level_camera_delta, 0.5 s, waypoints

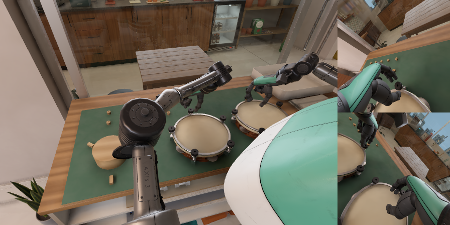R 360 448 609, 1 100 -1, -62 1 79, 36, tips 15 21 124, 24 73 126, 7 72 125, -10 40 66, -22 39 60. L 91 469 602, -1 100 0, 75 1 -66, 32, tips 15 -23 124, 24 -70 126, 6 -70 125, -10 -40 66, -21 -39 59. Base. Camera 569, -1 64 77, 100 1 0

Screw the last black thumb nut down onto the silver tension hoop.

R499500500t500500501i500500500m500500500r500500499l500500500 L501517501500502499485t500491500i500505500m500505500r500499500l501500500 B500500500
